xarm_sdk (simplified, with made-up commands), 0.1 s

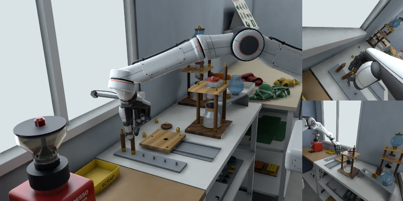R 753 235 106, 0 -1 -100, 33 -94 1, 23, tips 21 44 177, 34 89 178, 9 88 178, -14 57 94, -31 56 84. Base. Camera 121 1099 593, 50 -81 -31, -86 -51 -5
arm.set_servo_cartesian([752.9, 235.1, 106.2, 179.6, 0.1, 19.2])
arm.set_gripper_position(143)
arm.move_thumb(21.4, 44.4, 176.6)
arm.move_index(33.6, 89.3, 177.8)
arm.move_middle(8.7, 88.2, 177.7)
arm.move_ring(-13.8, 56.8, 94.0)
arm.move_little(-30.5, 55.9, 84.3)
base.move(0.0, 0.0, 0.0)

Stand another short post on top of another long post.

arm.set_servo_cartesian([752.8, 235.2, 98.2, 179.6, 0.0, 19.2])
arm.set_gripper_position(97)
arm.move_thumb(21.4, 48.5, 176.7)
arm.move_index(33.6, 85.2, 177.8)
arm.move_middle(8.7, 83.2, 177.7)
arm.move_ring(-13.9, 56.8, 94.1)
arm.move_little(-30.3, 55.9, 84.4)
